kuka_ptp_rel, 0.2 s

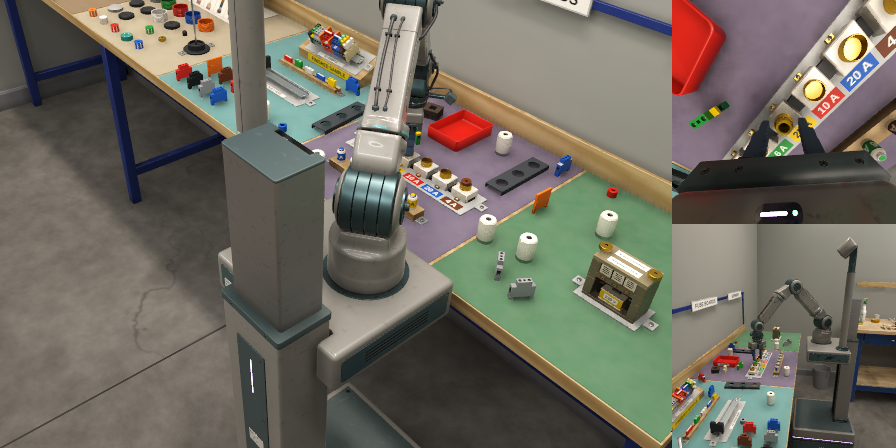R joints -36 41 -1 98 0 40 81, 500 308 55, 1 0 -100, -72 -69 0, 40. Torso joints 530. Base. Camera -634 -677 968, 53 58 -62, 75 -66 3

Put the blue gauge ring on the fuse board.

PTP_REL {A1 -0.10, A2 -0.38, A3 -0.03, A4 -0.21, A5 0.01, A6 0.58, A7 0.07}
